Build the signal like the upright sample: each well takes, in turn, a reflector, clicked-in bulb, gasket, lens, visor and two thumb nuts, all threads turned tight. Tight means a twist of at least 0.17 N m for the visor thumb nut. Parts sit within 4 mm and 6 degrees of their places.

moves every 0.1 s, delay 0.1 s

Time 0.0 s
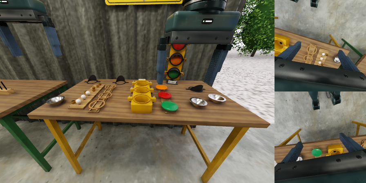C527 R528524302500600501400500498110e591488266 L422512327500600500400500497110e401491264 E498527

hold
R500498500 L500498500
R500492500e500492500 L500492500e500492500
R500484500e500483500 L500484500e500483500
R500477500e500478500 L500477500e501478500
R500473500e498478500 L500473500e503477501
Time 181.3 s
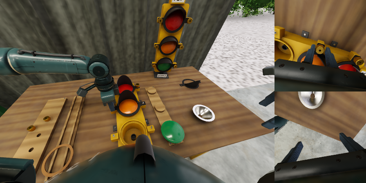C544 R615577294500600500566500575110e633545225 L469596318499600500459500591030e397529299 E503544

L500500500500444500500e501495499
L500500500500444500500
L500500500500444501500
L500500500500444501500e501495500
L500500500500444500500
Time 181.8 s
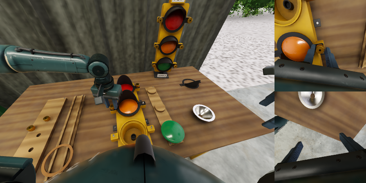C544 R615577294500600500566500575110e633545225 L469596318500600500400500510030e397526299 E503544

L500500500500444500500
L500500500500448500500e501494499
L500500500500467500500
L500500500500488500500
hold
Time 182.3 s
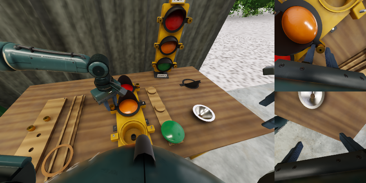C544 R615577294500600500566500575110e633545225 L469596318500600500431500428030e398524298 E503544

L500500500500500500470
hold
hold
hold
L500500500500504500500
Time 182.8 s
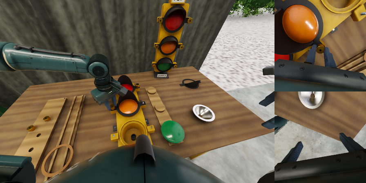C544 R615577294500600500566500575110e633545225 L469596318500600500432500426023e398524298 E503544

L500500500500523500500
L500500500500543500500
L500500500500552500500
L500499500500554500500e498502500
L500499500500555499500
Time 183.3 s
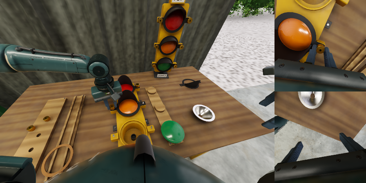C544 R615577294500600500566500575110e633545225 L469596318500600500404500471023e397526299 E503544

L500499500500554499500
L499499500500554499500e498502499
L499499500500554499500
L499499500500555499500
L499499500500555500500e499502500
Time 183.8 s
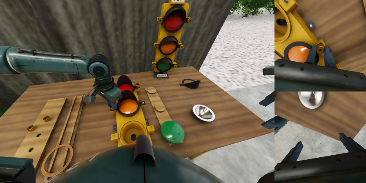C544 R615577294500600500566500575110e633545225 L469596318500600500424500566023e397528299 E503544

L499499500500554500500
L498499500500554500500
L498499501500554500500e498501499
L498499501499554500500
L498499501500554500500
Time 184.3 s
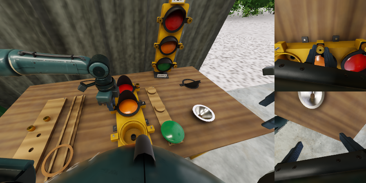C544 R615577294500600500566500575110e633545225 L469596318500600500516500599023e397529299 E503544

L498499501500554499500e499502499
L498499501500554499500
L499499502500554500500
L499499502500555500500e501501501
L499499502501555499500
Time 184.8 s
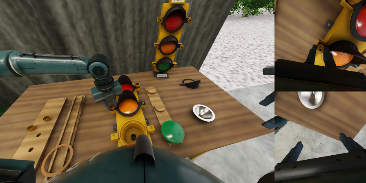C544 R615577294500600500566500575110e633545225 L469596317500600499592500539023e396531299 E503544

L499499501501556499500
L499499499500553500500e500501500
L499499499500533500500
L499500500500513500500
hold
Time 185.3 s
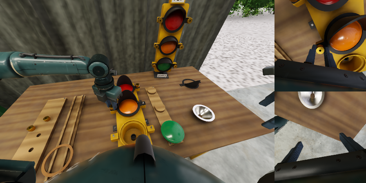C544 R615577294500600500566500575110e633545225 L469596318500600500589500455024e396532299 E503544

hold
L499500500500501500510
L499500500500501500506
hold
hold
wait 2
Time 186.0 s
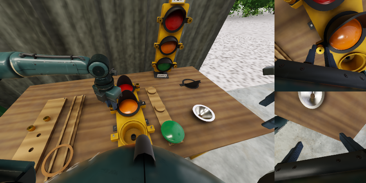C544 R615577294500600500566500575110e633545225 L469596318500600500588500452029e396532299 E503544

L500498500
L500489500
L497480499500498500500
L479479498500486501500
L460484496500474500507
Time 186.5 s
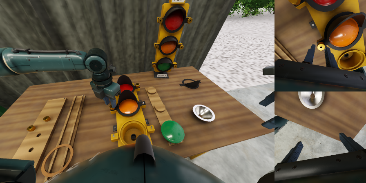C544 R615577294500600500566500575110e633545225 L467590318500600500589500455029e395530298 E503544

L449493495500468500500e460501461
L446501495500465500500e463506458
L446506495499465500500e467509456
L446507495499465500500e471512455
L446508495500465501500
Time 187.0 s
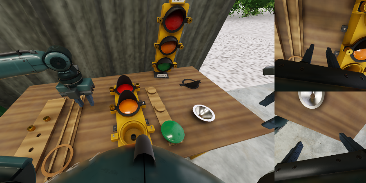C544 R615577294500600500566500575110e633545225 L439589315501600500599499515036e376532278 E503544

L446509495500465501500
L446510496500466501500
L446511496500465500500
L447512496499466500500
L447513496499466501500
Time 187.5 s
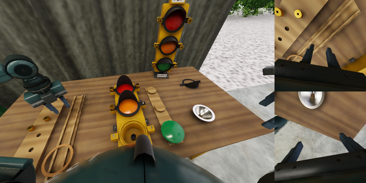C544 R615577294500600500566500575110e633545225 L409594313501600500568499573036e366540254 E503544

L447515496500466501500
L451516496500469501500
L461516497500475500500
L474514498500483500500
L487509499500492501500
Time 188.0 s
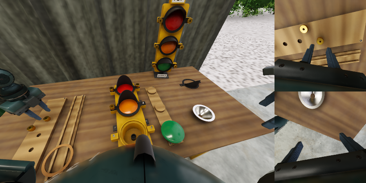C544 R615577294500600500566500575110e633545225 L384602311501600500519500598036e364544239 E503544

L497503500500498501500
hold
L501499500
L500500500
L502505501
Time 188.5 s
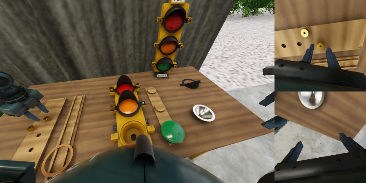C544 R615577294500600500566500575110e633545225 L382604311500600500515500599036e364544238 E503544

L503511501
L503514501
L501514500
L500511500
L500508500
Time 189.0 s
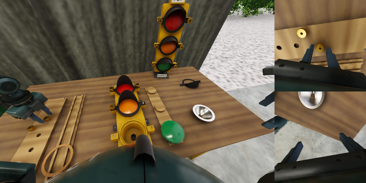C544 R615577294500600500566500575110e633545225 L383610311500600500515500599036e364544239 E503544

L500505500
hold
hold
L500500500501500500463
hold
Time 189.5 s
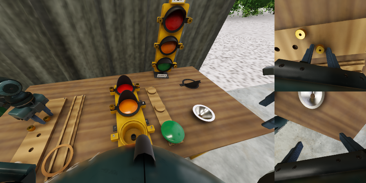C544 R615577294500600500566500575110e633545225 L383612311500600500516500599036e364544240 E503544

hold
hold
hold
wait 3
L505490500500497500500
L512480501499492500500
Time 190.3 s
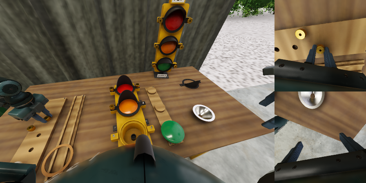C544 R615577294500600500566500575110e633545225 L383612311500600501516499599023e364544239 E503544

L527476503499482500500
L541476505499472500500
L549477506500467500500
L551480506500466500500
L551482506499465500500e507489534
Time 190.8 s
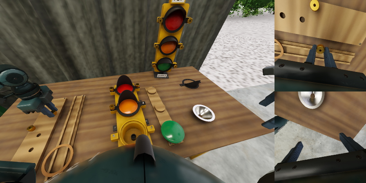C544 R615577294500600500566500575110e633545225 L400600313500600501477499597023e364543246 E503544

L552483506499464499500e510485538
L552484506500464500500
L552485506500464500500
L552485506500463500500
L553486506499463499500
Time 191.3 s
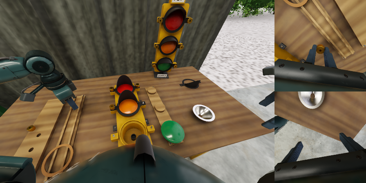C544 R615577294500600500566500575110e633545225 L428591316499600501423499563023e371536268 E503544

L554487506500463499500e531480543
L553488507500463500500e535479541
L553489507500463500500e537482538
L553490507500463500500e540484535
L553491507500463500500e543484531
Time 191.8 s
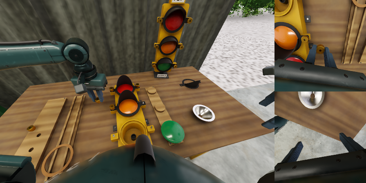C544 R615577294500600500566500575110e633545225 L458584319499600500400499499023e388526291 E503544

L554493507501462499500e547485528
L555495507501462500500e548486524
L554497507500463500500e550489521
L554502507500463499500e552494518
L550508506501465499500e548498514
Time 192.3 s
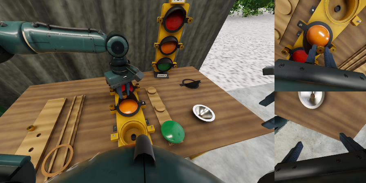C544 R615577294500600500566500575110e633545225 L487581323499600500423499436023e415518305 E503544

L537515505501474500500e537503510
L522519503500484500500e522506506
L509513502500493499500
L502504501
L499500500
